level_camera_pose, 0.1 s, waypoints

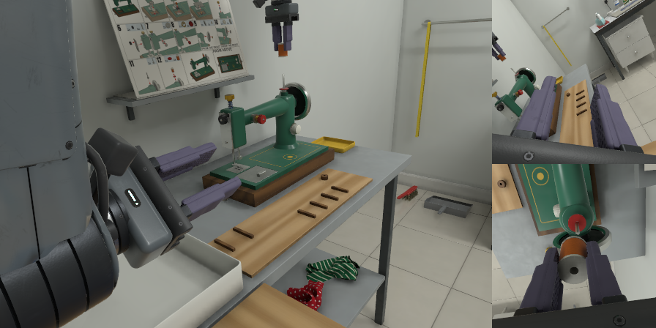R 112 65 1156, 0 100 0, -73 0 69, 27. L -46 146 355, 68 0 73, 53 69 -49, 38. Base. Camera 449, -3 36 93, 100 7 0
R528516539500600500427500569027 L489536339568500573553569451038 B500500500

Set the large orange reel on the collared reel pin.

R528518541500600500427500568022 L489537339568500573553569451038
